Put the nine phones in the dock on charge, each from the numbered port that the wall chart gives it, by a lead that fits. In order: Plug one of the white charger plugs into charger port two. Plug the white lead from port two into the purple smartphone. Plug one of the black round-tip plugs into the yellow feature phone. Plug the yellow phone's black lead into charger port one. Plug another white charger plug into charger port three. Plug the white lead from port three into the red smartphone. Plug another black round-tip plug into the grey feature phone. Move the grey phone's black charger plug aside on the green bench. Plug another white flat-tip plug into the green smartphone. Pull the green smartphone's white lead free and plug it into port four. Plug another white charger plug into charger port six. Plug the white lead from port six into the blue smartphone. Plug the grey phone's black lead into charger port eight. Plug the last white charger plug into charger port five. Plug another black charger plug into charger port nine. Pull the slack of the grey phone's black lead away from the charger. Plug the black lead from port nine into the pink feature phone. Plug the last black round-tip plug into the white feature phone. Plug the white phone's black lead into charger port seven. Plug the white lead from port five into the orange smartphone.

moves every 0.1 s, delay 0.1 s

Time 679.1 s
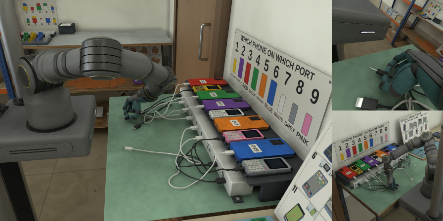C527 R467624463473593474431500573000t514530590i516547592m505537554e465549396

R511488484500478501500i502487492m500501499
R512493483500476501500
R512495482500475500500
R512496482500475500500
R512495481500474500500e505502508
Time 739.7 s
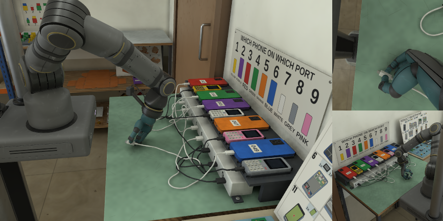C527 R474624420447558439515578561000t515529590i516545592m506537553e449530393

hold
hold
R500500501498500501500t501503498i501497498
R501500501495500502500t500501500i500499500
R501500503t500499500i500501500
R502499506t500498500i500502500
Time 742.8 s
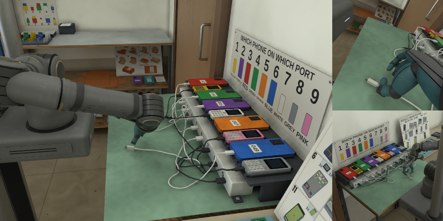C527 R479621423464593509523499597012t515523590i515557592m506536562e423552367

R491513497499493501500
R489517497499492500500
R491517497500493500500
R494516499
R497515499
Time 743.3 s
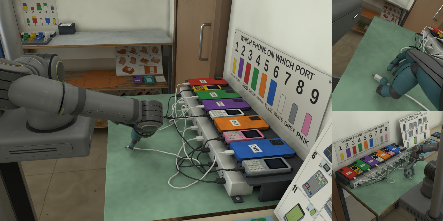C527 R475626421463593506515500599012t515523590i515557592m506536562e424554367

hold
R500506500
R501502500
Rt500502500i500497500
Rt500505500i500495500
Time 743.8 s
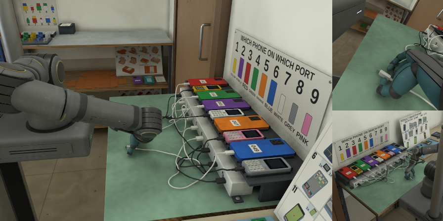C527 R475629421463593506515500599011t515523590i515557592m506536562e425556367

Ri500495500
Ri500495500
Ri501495500
Rt500501500i501495500
Rt500502500i501495500
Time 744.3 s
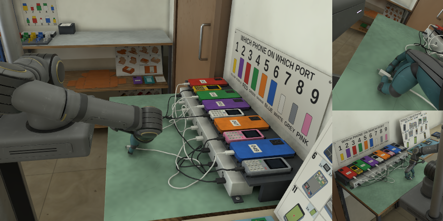C527 R475629421463593506515500599003t515528590i515549592m506536562e425556367

Rt500503500i500495500
Rt500504500i500495499
Rt500501499i500499499
Rt501503498i501497497m500500498
Rt501504497i501495497m500500497
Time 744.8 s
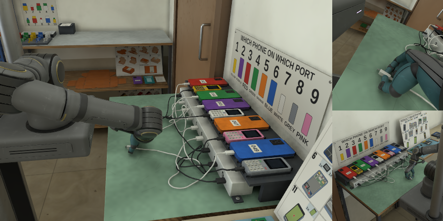C527 R475629421463593506515500599000t514529591i516546592m506536562e425555367

hold
Rt500505498m500500497
Ri501495497
Rm500500497
hold
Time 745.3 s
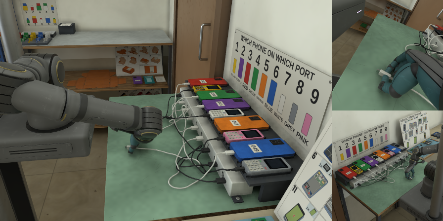C527 R475629421463593506515500599000t514529590i516545592m506536557e425556367

hold
R498495502t501508497i501492496m500500498
R496491505500502500500t501509496i502491495m500500498
R493491510500505500500t501510496
R491494514500509500500t501510495m500501499
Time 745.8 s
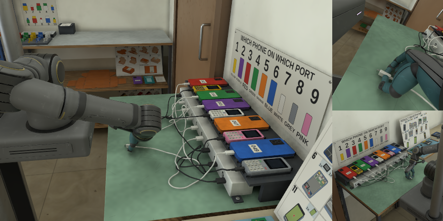C527 R474627423463593506516500599000t514529590i516545592m506536554e423554367

R489497517500512500500m500501499e482494499
R488498518500514500500
R488499519500515500500
R488499519500515500500
R491500517500513500500
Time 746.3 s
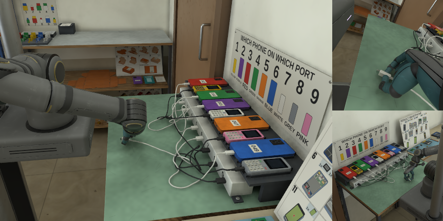C527 R469627430465593513535500594000t514529590i516545592m506537553e416550367

R494500513501511500500
R502502506
R509503499
R512506496500500500500
R511508495
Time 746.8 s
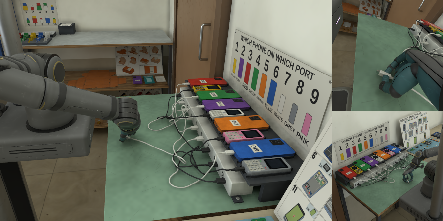C527 R469627432466593517543500590000t514529590i516545592m506537553e415550367

R507507497
R504504498
hold
hold
hold
